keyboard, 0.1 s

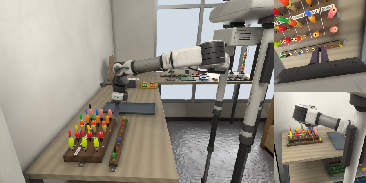R -109 351 702, -16 99 0, 7 1 100, 8. Base. Camera 457, -1 32 95, 100 2 0

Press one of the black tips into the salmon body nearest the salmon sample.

> a16 r8 w12 x8
